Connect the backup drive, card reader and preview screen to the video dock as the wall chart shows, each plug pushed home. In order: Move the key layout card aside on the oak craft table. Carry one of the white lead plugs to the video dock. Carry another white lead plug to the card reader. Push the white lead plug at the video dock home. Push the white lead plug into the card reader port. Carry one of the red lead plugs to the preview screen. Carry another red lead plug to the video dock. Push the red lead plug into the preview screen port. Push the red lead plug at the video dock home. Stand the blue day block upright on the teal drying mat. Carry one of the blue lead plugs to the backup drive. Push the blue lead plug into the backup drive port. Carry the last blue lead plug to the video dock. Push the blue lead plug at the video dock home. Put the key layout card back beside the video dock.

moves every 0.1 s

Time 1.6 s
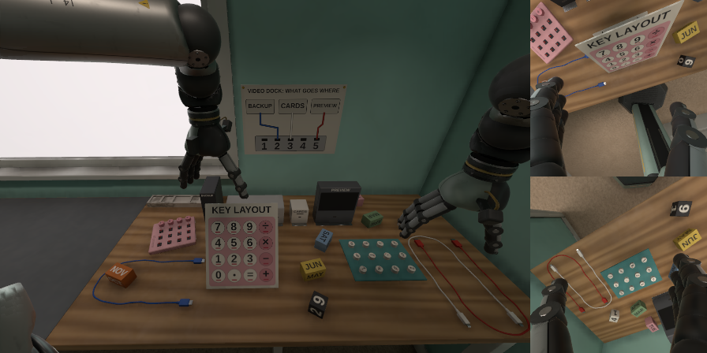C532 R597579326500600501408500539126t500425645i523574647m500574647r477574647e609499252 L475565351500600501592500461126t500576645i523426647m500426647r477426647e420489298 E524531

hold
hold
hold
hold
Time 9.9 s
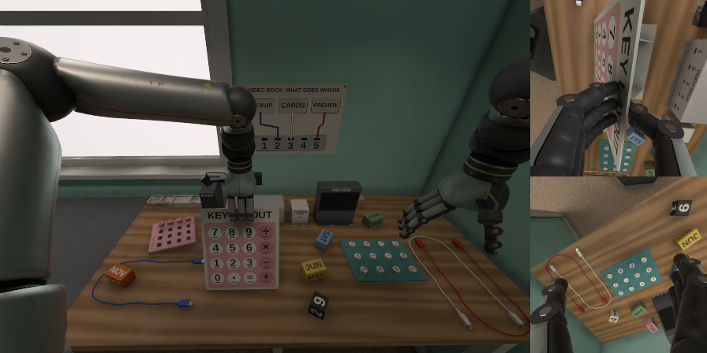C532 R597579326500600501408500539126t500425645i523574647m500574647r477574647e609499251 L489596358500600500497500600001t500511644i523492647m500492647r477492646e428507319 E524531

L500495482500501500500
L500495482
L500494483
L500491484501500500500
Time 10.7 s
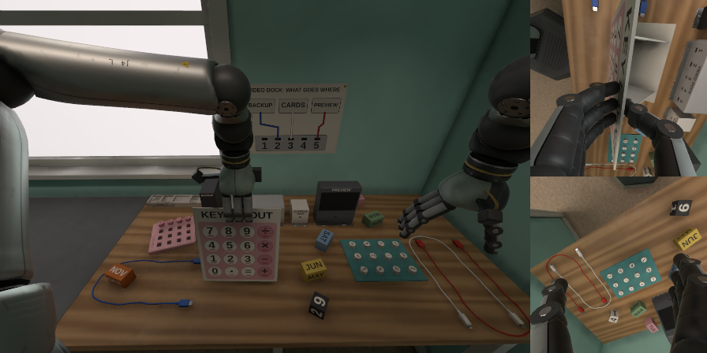C532 R597579326500600500408500539126t500425645i523574647m500574647r477574647e609499251 L489585348500600504498496600000t500510644i523493646m500492646r477492647e423501312 E524531

L500474495502500500500e503484486
L501476495502500500500
L500482497502500500500
L500488498t500495498m500504498r500504498
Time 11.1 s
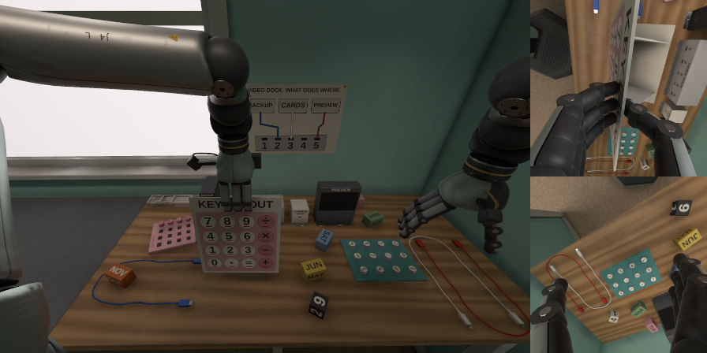C532 R597579326500600501408500539126t500425645i523574647m500574647r477574647e609499251 L489576347500600507498493600000t500510644i523493646m500492646r477492647e423495306 E524531

L500494498
hold
hold
L494499499
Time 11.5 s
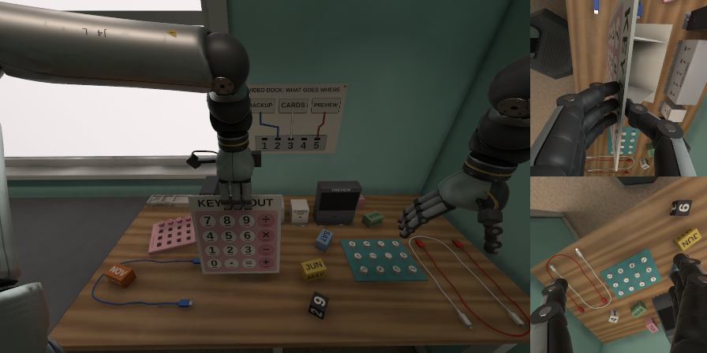C532 R597579326500600501408500539126t500425645i523574647m500574647r477574647e609499251 L489575347500600507498493600000t500510644i523493646m500493646r477493646e423495306 E524531

L487499499e493497493
L476498498e486496487
L467498497e478500486
L459499498e474501481
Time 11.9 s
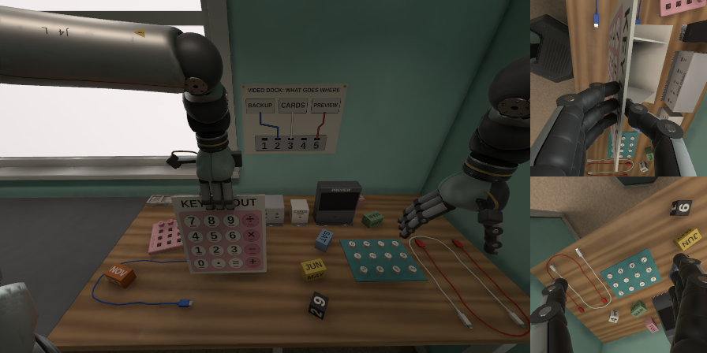C532 R597579326500600501408500539126t500425645i523574647m500574647r477574647e609499251 L477575346500600507498493600000t500510644i523493646m500493646r477493646e415495301 E524531

L454499498e474498475
L451499498e474498473
L451499497e477498472
L451499498e479500473
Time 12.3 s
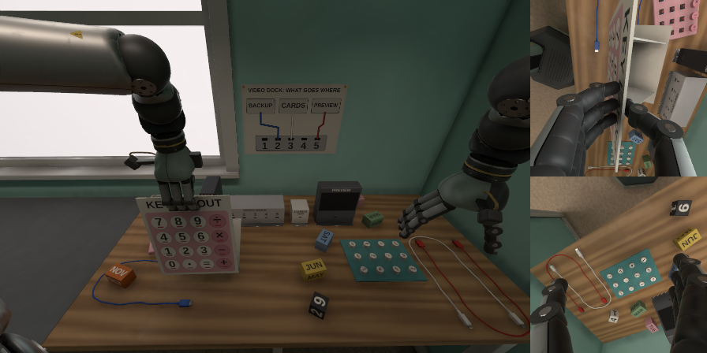C532 R597580326500600501408500539126t500425645i523574647m500574647r477574647e610499251 L456575346501600507498493600000t500510644i523493646m500493646r477493646e403495288 E524531

L451498498e483499473
L451498498e485500475
L451498498e490497473
L452498498e492497476
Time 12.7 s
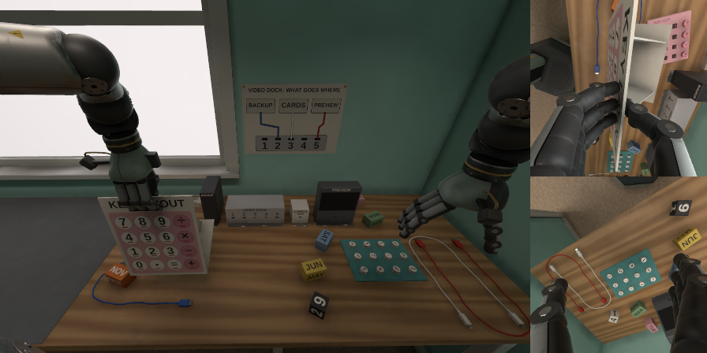C532 R597579326500600500408500538126t500425645i523574647m500574647r477574647e610499251 L434575345501600507498493600000t500510644i523493646m500493646r477493646e396495276 E524531

L452498498e491501481
L451498498e490504484
L452499498e492504487
L452498499e494503488
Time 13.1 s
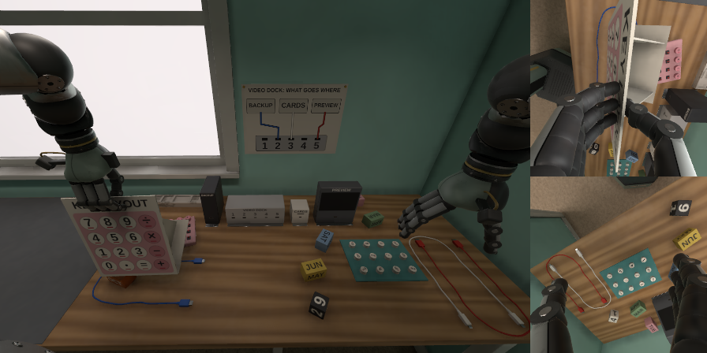C532 R597579326500600501408500539126t500425645i523574647m500574647r477574647e610499251 L412575345500600507498493600000t500510644i523493646m500493646r477493646e391497268 E524531

L452498498e496501490
L452498498e497500492
L452498498501500500500e498500495
L451499498
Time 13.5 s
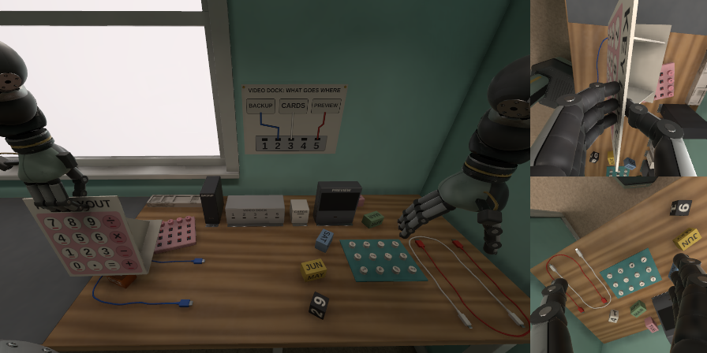C532 R597580326500600501408500539126t500425645i523574647m500574647r477574647e610499251 L390575344501600507498493600000t500510644i523493646m500493646r477493646e390498264 E524531

L452499498
L452498499
L453498499
L452498498
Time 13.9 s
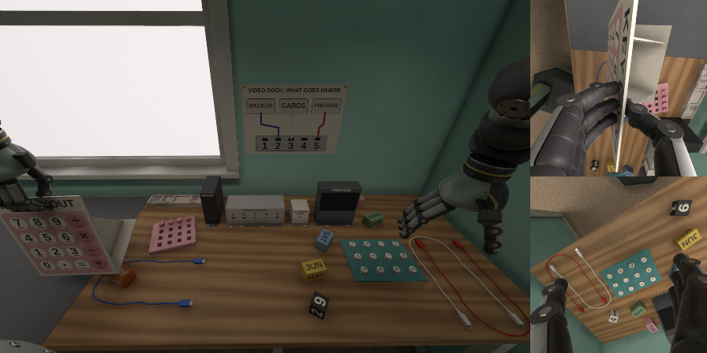C532 R597580326500600501408500539126t500425645i523574647m500574647r477574647e610499251 L371575344500600507498493600000t500510644i523493646m500493646r477493646e390498265 E524531

L452499498
L452499498
L453501498500499501500
L460504499
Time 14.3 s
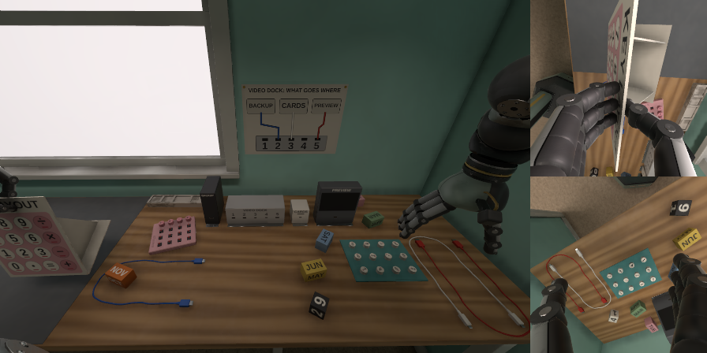C532 R597580326500600501408500539126t500425645i523574647m500574647r477574647e610499251 L347575343500600507497493600000t500510644i523493646m500493646r477493646e391499273 E524531

L468509500499500501500
L478515501498500501500
L485519502498500501500
L490521502498500500500
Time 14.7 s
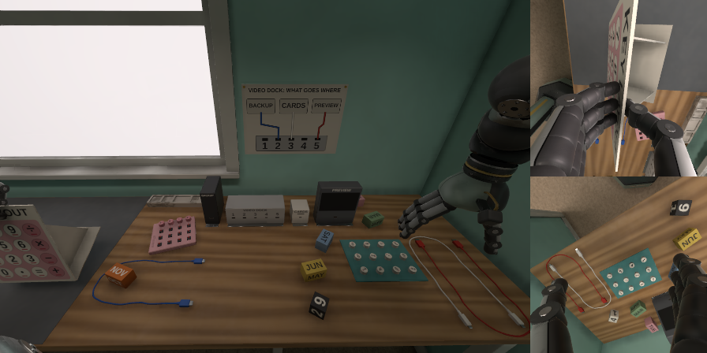C532 R598580326500600501408500539126t500425645i523574647m500574647r477574647e610499251 L338582344500600504498496600000t500510644i523493646m500493646r477493646e390505282 E524531

L493521502498500500500
L495519502498499501500
L497516502
L499511503500500500500
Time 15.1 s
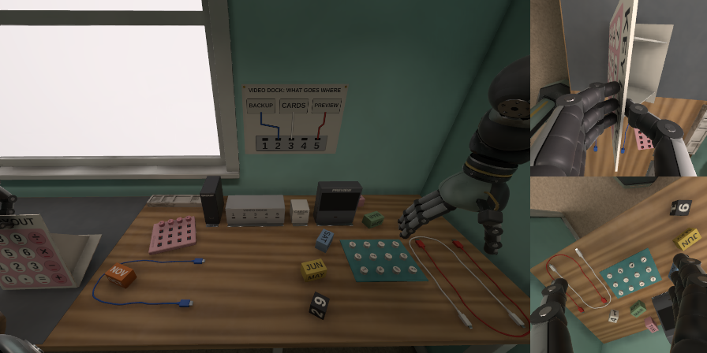C532 R598580326500600501408500539126t500425645i523574647m500574647r477574647e610499251 L336591345499600501497499600000t500510644i523493646m500493646r477493646e388510287 E524531

L500508505
L500505508
L500505511
L500506512
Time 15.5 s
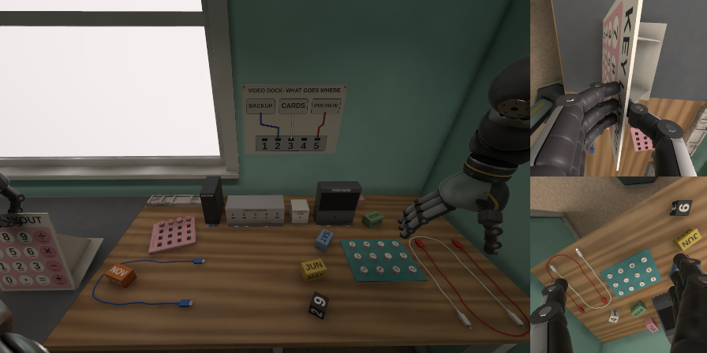C532 R597580326500600501408500539126t500425645i523574647m500574647r477574647e610499251 L335594351500600501497499600000t500511644i523493646m500493646r477493646e389513292 E524531

L500506513
L500506512
L500506511
L500506511500500500500
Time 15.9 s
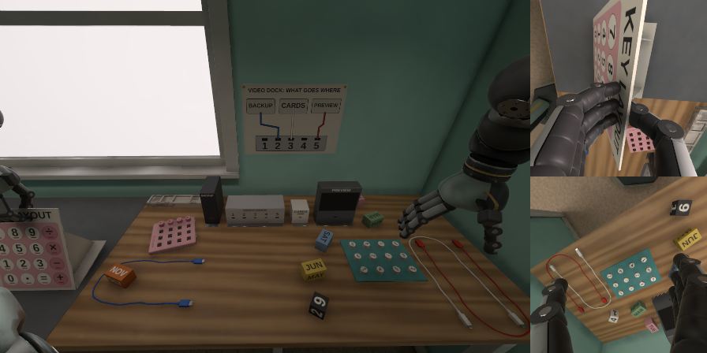C532 R597580326500600501408500539126t500425645i523574647m500574647r477574647e610499251 L335595357500600501497499600000t500512645i523494646m500494645r477493646e391517298 E524531

L500507511
L500507510m500502500
L500507509
L500506508
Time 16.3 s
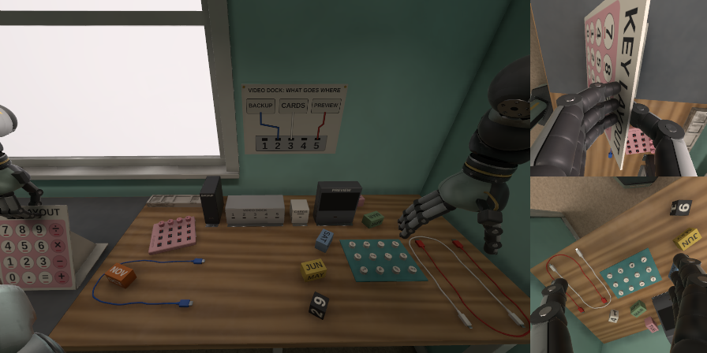C532 R597580326500600501408500539126t500425645i523574647m500574647r477574647e610499251 L335597362500600500497500600001t500512645i523494645m500494646r477493646e393521304 E524531

L500506507
L500504504
L500503502
hold
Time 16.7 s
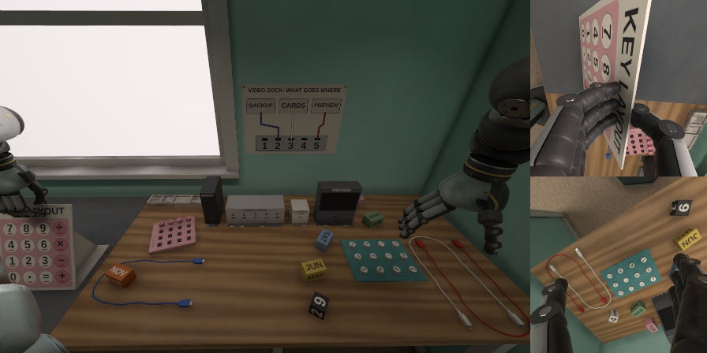C532 R597580326500600501408500539126t500425645i523574647m500574647r477574647e610499251 L335599365500600500497500600002t500513645i523494645m500493646r477493646e395524307 E524531

Lt500491497i500502500r500501500
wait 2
L500499498t500496499i500501500m500501500
L500498498t500500499i500500499m500501500r500501500
L500498498t500501500i500499500m500499500r500499500
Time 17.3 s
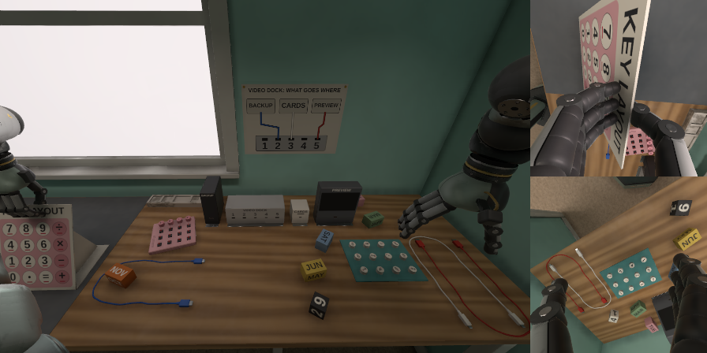C532 R597580326500600501408500539126t500425645i523574647m500574647r477574647e610499251 L335599365500600500497500600004t500514646i523493646m500493646r477493646e395524307 E524531

hold
L501497499t500500499i500499500m500498500r500498500
Lt500501500i500498500m500498500
L501497499t500505499i500494500m500494500r500495500
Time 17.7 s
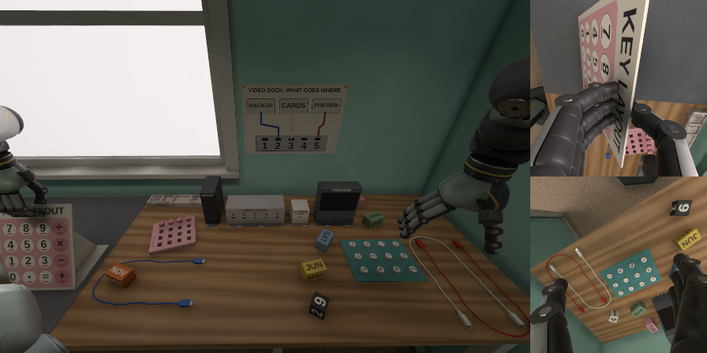C532 R598580326500600501408500539126t500425645i523574647m500574647r477574647e610499251 L335598365500600501497499600006t500515646i523491646m500491646r477491646e395524307 E524531

L501496499t500509499i500490500m500490500r500490500
L501492501502500500500t500513499i500487501m500487501r500487501
L501487504503500500500t500516499i500486501m500486501r500486501
L501481508505500500500t500518498i500487500m500487500r500487500
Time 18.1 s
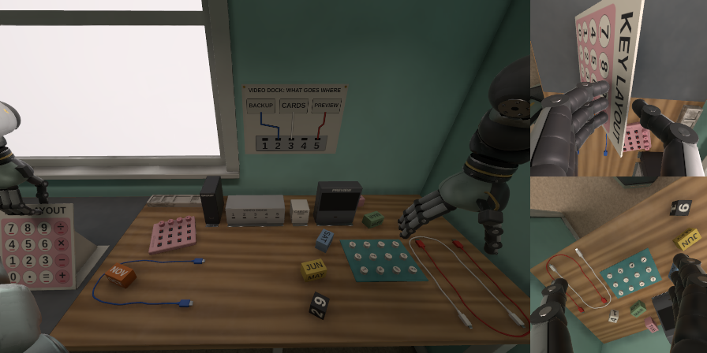C532 R598580326500600501408500539126t500425645i523574647m500574647r477574647e610499251 L335595367500600504498496600033t500529645i523478647m500478647r477478647e395523307 E524531

L500477510506500501500t500512499i500487500m500487500r500487500e503499502
L500475511506500501500t500504500
L501478510506500500500
L501483507505500500500t500498501m500498500
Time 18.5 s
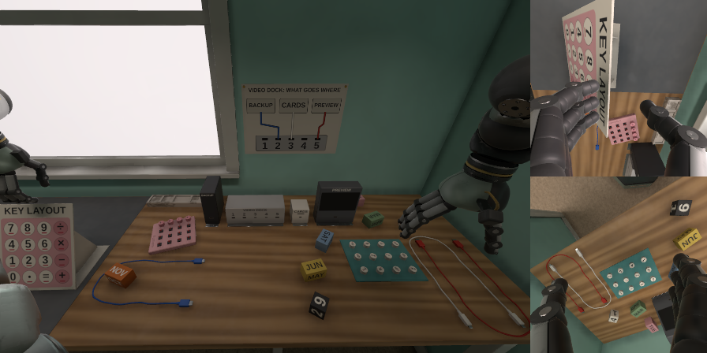C532 R598579326500600501408500539126t500425645i523574647m500574647r477574647e610499251 L335585372499599513497487599051t500536644i523468646m500467647r477468647e396521307 E524531

L501488503503500500500
L501494501
hold
hold
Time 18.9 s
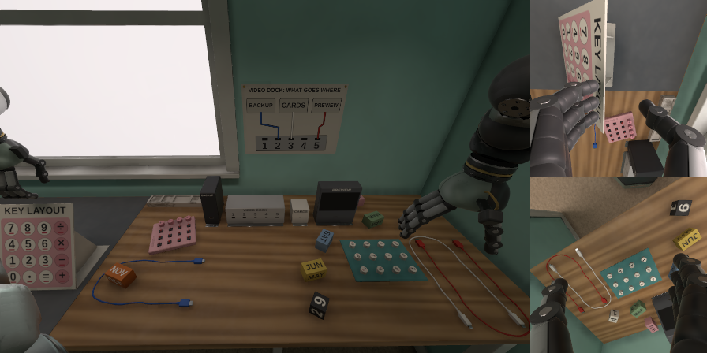C532 R598579326500600501408500539126t500425645i523574647m500574647r477574647e610499251 L335583374499599514498486599050t500535645i523467646m500467647r477467647e396521307 E524531

L501498498
hold
R501497498 L501496498
R501493499e498494503 L501492498e500497503
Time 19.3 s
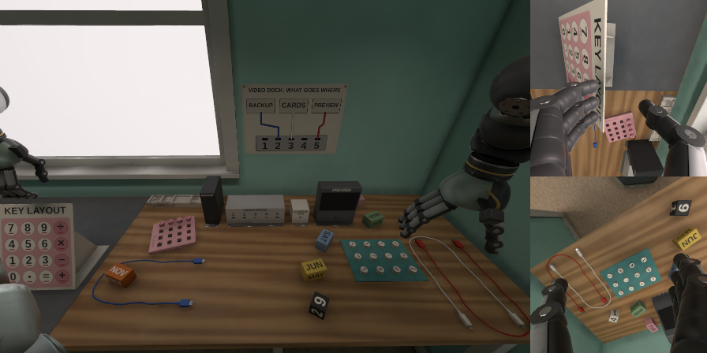C532 R598579326500600501408500539126t500425645i523574647m500574647r477574647e610499251 L335582374499599514497486599050t500535645i523467646m500467647r477467647e396521307 E524531

R500488499e498489503 L501488498e500491502
R500485498e499485503 L501484498e500486502
R500481498e499482503 L501480498e500484502
R501476498e498479503 L501475498e501481502
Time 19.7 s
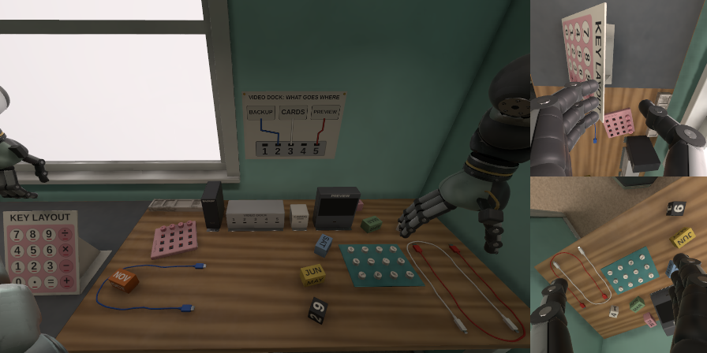C532 R597579326500600501408500539126t500425645i523574647m500574647r477574647e610500251 L335582374499599514497486599050t500535645i523467646m500467647r477467647e396522307 E524531

R501474498e496478502 L501473498e502480502
R501476499e496479503 L501475498e501481502
R500480499e498481504 L501479498e500483502
R500479499e498480503 L501479498e500482502
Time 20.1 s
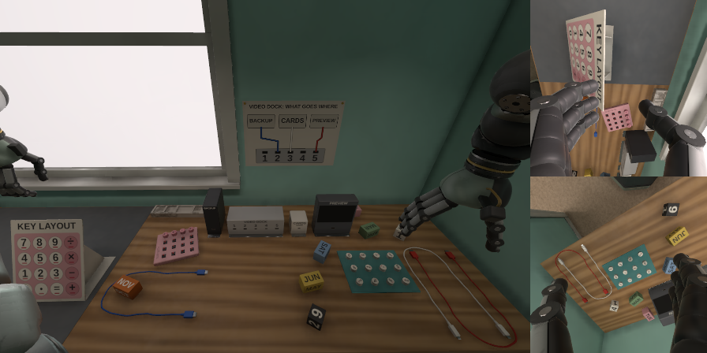C532 R597578326500600500408500539126t500425645i523574647m500574647r477574647e609499251 L335581374499599514497486599050t500535645i523467646m500467647r477467647e397522307 E524531

R501479498e499480503 L500479498e500482502
R501479498e499481503 L501479498e500482502
R500478498e498480503 L501477498e501481502
R500480498e498480503 L501478498e500482502
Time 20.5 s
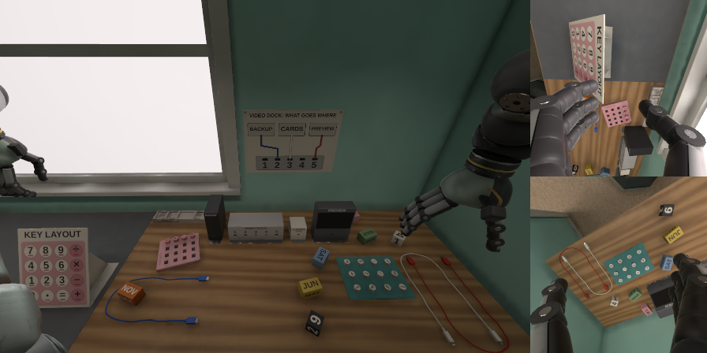C532 R597578326500600501408500539126t500425645i523574647m500574647r477574647e609499251 L334581374499599514497486599050t500535645i523467646m500467647r477467647e397522307 E524531

R501480498e498480503 L501478497e500482502
R501480499e498481503 L501480498e500482501
R501480499e498482503 L501480498e500483501
R500481498e498482503 L501480498e500484502
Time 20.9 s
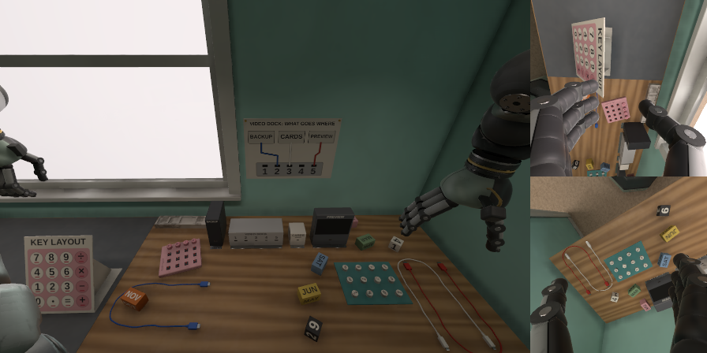C532 R598578326500600501408500539126t500425645i523574647m500574647r477574647e609498251 L334581373499599514497486599050t500535645i523467646m500467647r477467647e397520307 E524531

R500480498e498481503 L501478498e501483502
R501479498e498481503 L501479498e500482502
R501479498e498481503 L501479498e500483502
R501481498e499482503 L501480497e500483502
